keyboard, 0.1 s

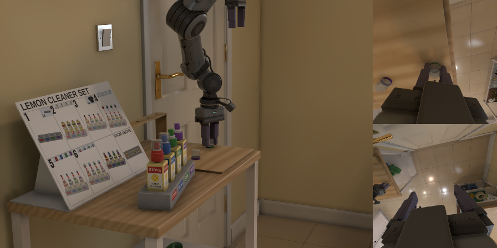R 203 96 2367, 0 100 0, 43 0 90, 94. L 74 476 1925, 0 100 0, 76 0 65, 28. Base. Camera 505, 0 21 98, 100 1 0

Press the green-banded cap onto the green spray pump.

L> a1 r11 s2 x10
